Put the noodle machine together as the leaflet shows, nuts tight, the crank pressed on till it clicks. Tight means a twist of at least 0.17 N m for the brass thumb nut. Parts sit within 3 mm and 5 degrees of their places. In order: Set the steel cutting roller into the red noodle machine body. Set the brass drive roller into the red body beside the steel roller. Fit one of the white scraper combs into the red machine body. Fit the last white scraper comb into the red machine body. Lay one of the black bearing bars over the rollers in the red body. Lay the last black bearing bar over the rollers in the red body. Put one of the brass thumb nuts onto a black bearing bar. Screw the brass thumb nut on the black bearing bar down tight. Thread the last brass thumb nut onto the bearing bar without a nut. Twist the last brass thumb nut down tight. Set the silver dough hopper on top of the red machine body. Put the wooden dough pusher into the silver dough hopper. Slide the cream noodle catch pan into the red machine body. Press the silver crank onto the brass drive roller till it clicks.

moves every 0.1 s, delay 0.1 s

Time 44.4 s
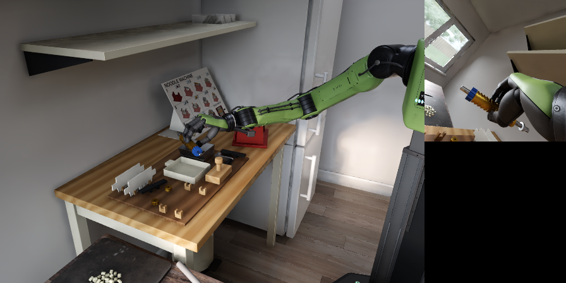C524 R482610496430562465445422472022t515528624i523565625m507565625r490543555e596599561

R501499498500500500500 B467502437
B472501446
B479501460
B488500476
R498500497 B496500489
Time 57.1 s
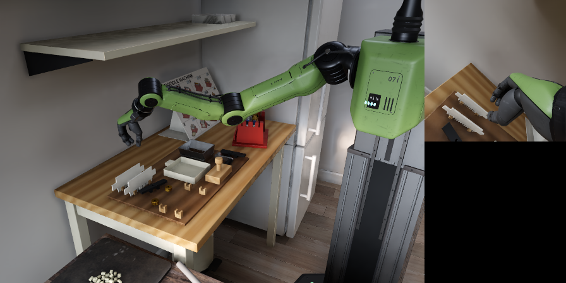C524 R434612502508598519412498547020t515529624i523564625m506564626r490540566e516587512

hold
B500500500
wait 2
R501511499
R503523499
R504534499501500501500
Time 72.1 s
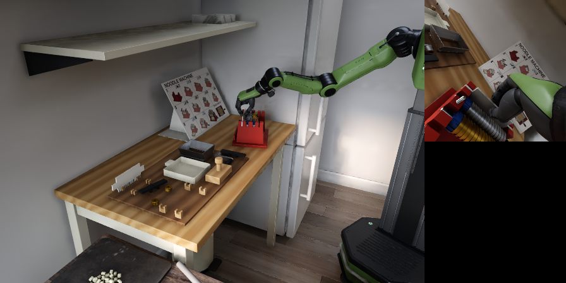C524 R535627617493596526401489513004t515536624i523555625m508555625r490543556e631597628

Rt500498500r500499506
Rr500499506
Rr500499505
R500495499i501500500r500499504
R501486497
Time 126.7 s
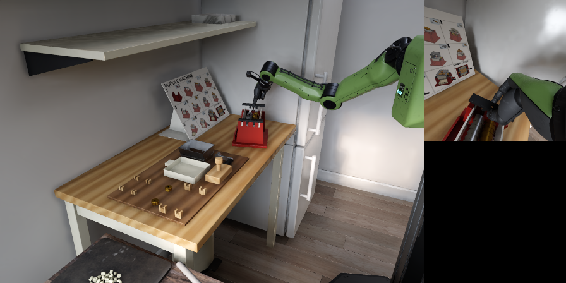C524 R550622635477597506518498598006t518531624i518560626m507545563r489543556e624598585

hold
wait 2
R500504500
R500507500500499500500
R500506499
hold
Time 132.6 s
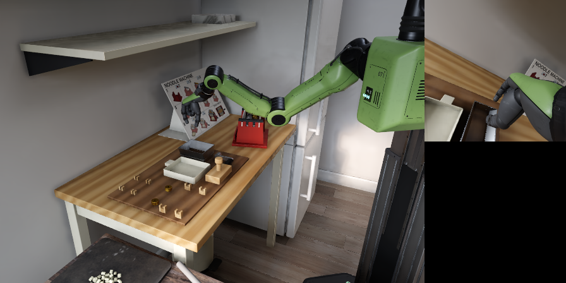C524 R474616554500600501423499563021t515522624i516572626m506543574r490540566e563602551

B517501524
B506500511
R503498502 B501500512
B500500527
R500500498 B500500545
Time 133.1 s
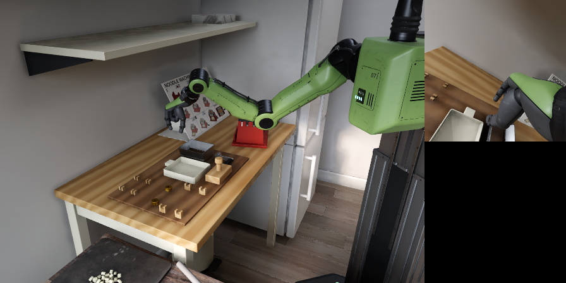C524 R464616540500600501418499557021t515522624i516572626m506543574r490540566e548602541

B500500559
B501500567
R501499500 B501500570
B501500567
B501500559
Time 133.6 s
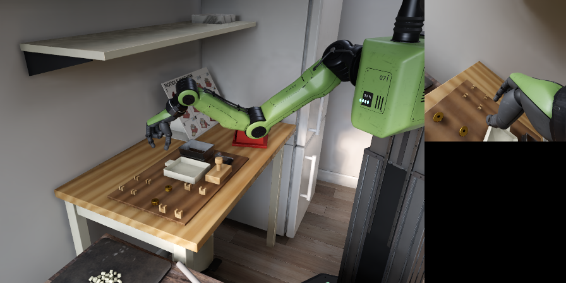C524 R454616499500600501407499537021t515522624i516572626m506543574r490540566e537603521

B501500547
B500500532
B500500516
R500499502
hold
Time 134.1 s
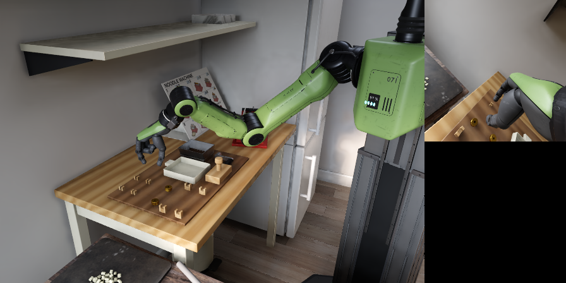C524 R453616475499600501403499524021t515522624i516572626m506543574r490540566e531603505

R500500500500500500500
hold
hold
hold
hold
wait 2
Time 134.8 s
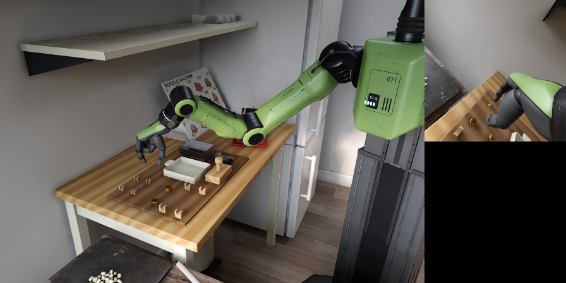C524 R453616476499600501403499525021t515522624i516572626m506543574r490540566e531603506

R499510500
R499521501
R499531502500499500500
R498538502500498500500
R499541502
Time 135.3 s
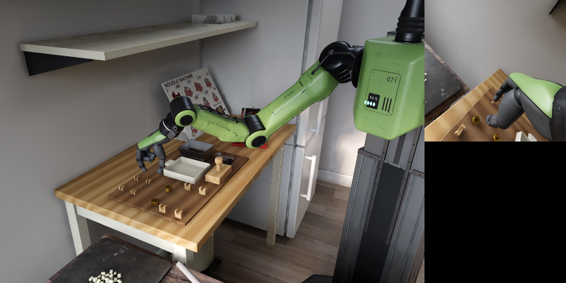C524 R452626476500600501403499524021t515522624i516572626m506543574r490540566e534605507

R501542502499498500500
R501539502
R501536502499498500500
R501529501500497500500
R501523500
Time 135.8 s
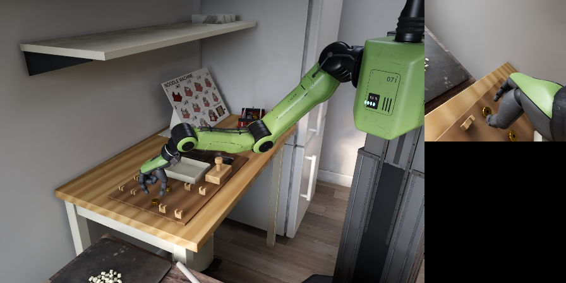C524 R452647477500600500402500520021t515522624i516572626m506543574r490540566e540611509

R500516500499498501500
R500511500
R501506500
hold
R500500500
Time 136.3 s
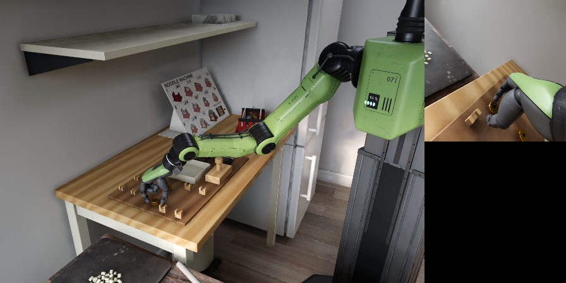C524 R452653477499600500402499518021t515522624i516572626m506543574r490540566e542612509

Rt500504500i500495500
Rt500512500i500488500
Rt500504500i500496499m500500499
Ri500497499m500501500
Rt500502500i500495499
Rt501508498i501489498m500500498r500500498
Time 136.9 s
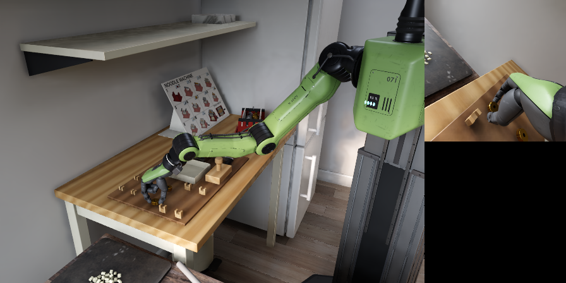C524 R452653477499600500402499518012t515527624i516565625m506544574r490540566e542612509

Rt501514496i502485496m500500497r500500497
Rt501514496i502485496m500500497
Rt501514496m500500497r500500497
Rm500500497r500500497
Ri502486495m500500497
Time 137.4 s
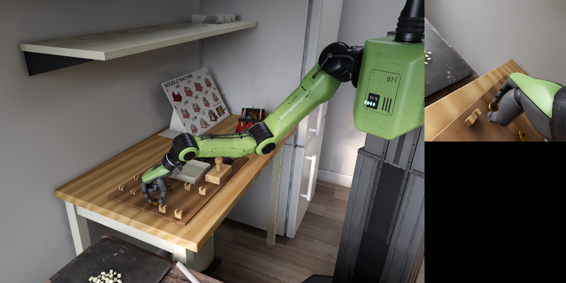C524 R452653477499600500402499518010t516528624i515562626m506544571r490540563e542612509

Rm500500497r500500497
hold
R500499500m500500497r500501497
R500493499501500500500
R499484498t500514496m500500497
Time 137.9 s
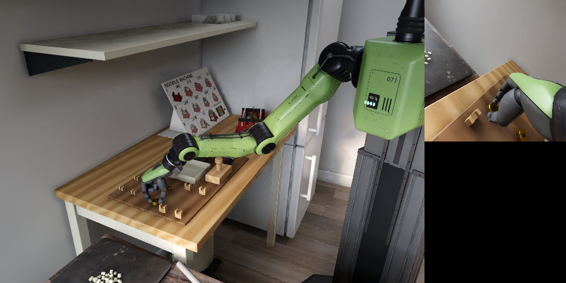C524 R452653477499600500402499518010t516528624i515561625m506544567r490540558e542612509

R498473494m500500497r500501499
R496463490
R495455486500499500500
R495451484500498500500m500501499r499501499
R497451484500498500500
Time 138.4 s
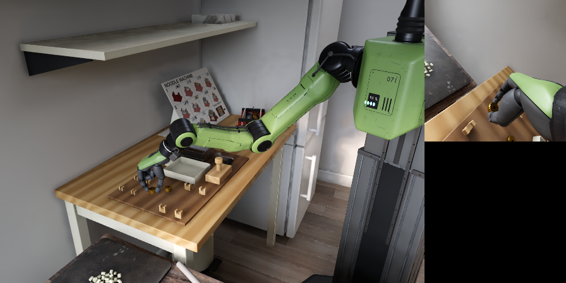C524 R451638474499600500402499518010t515528624i515562625m506544563r490542557e537609506

R498455486500498500500
R499466490
R500477493500499500500
R500488496
R500496499
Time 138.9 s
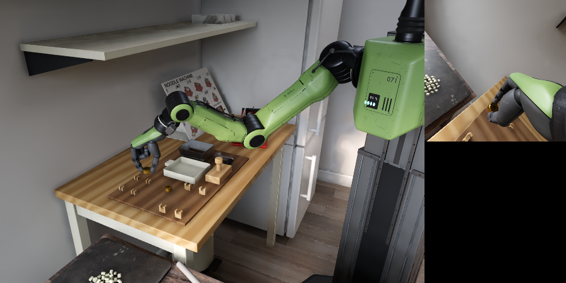C524 R450618468499600500401499515010t515528624i515562625m506545562r489543556e531602500

hold
hold
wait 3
B497500500
R501500500500500500500 B488500499
R501499500 B475500498
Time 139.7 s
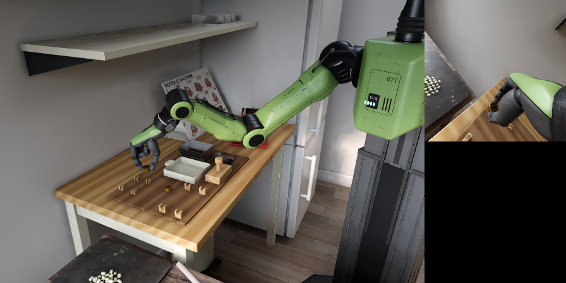C524 R450617467499600500401499514010t515528624i515562625m506545562r489543556e531602500

B462500497
B452500496
B444500495
B438500495
B435500495
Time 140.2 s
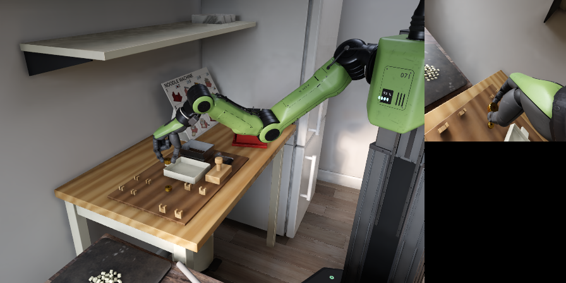C524 R464616479499600500401499515010t515528624i515562625m506545562r489543556e548602513

B436500495
B439500495
B445500495
B453500496
R499501499 B465500497
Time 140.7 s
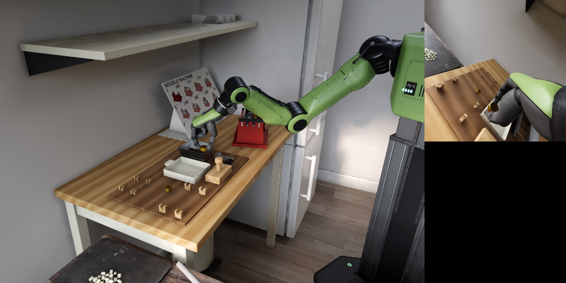C524 R491616502499600500401499517010t515528624i515562625m506545562r489543556e575602534

B477500498
B490500498
B495500493
B492500480
R500500501 B484501463
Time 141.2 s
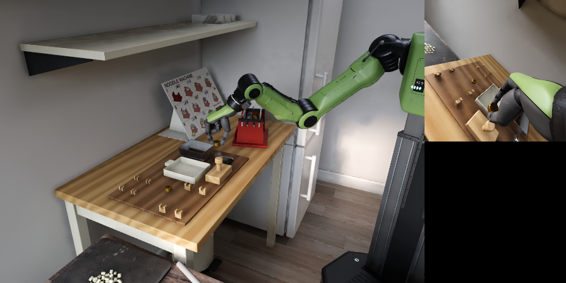C524 R503616513499600500402499518010t515528624i515562625m506545562r489543556e585602542

R503497504 B477501448
B472502437
R502499501 B469502431
R500500500500501500500 B468502429
B469502432
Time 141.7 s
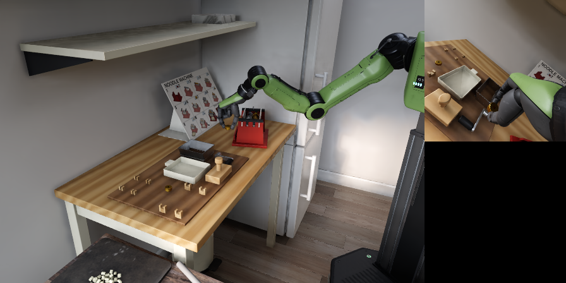C524 R516617556499600500407499537010t515528624i515562625m506545562r489543556e602602568

B472502437
R500499499 B477501447
B482501461
R498501497 B489501476
hold
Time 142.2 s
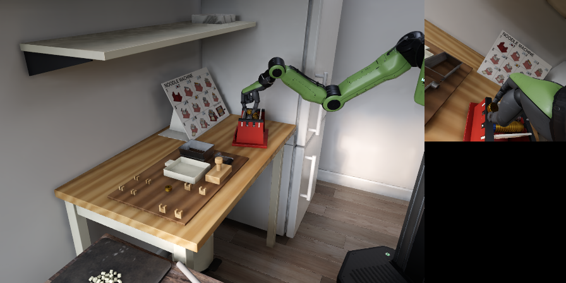C524 R541616598499600500418499557010t515528624i515562625m506545562r489543556e627602591

R499500498
hold
hold
R501499501500500500500
hold
